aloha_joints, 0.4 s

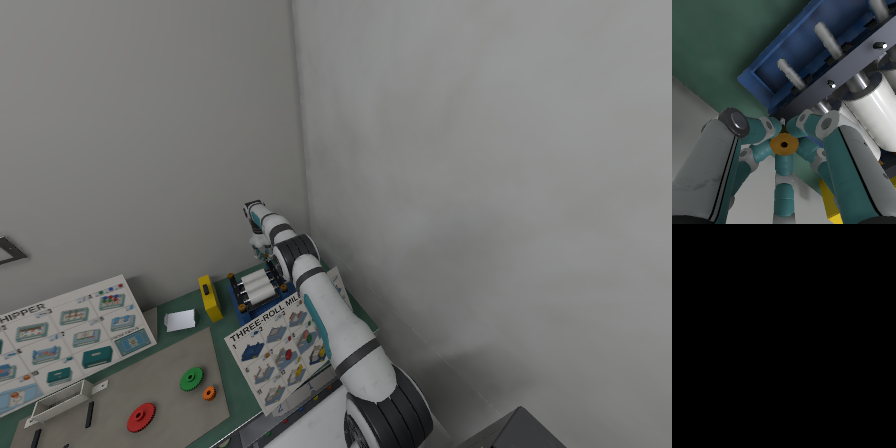R joints 0 70 37 0 73 -84, 808 -3 168, 1 0 -100, 11 99 0, 19, tips 0 -18 145, 17 -5 146, 11 15 146, -10 14 146, -16 -6 146. Torso joints 745. Base. Camera 17 139 906, 67 -44 -60, -55 -83 0
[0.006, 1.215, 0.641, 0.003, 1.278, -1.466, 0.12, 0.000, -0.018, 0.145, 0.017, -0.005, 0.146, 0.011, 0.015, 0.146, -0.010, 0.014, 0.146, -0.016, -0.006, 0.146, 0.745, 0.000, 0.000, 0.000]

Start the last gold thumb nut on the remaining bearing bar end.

[0.009, 1.265, 0.588, 0.007, 1.289, -1.479, 0.03, 0.000, -0.007, 0.139, 0.002, -0.001, 0.137, -0.001, -0.001, 0.135, -0.003, 0.001, 0.138, 0.001, 0.002, 0.135, 0.745, 0.000, 0.000, 0.000]
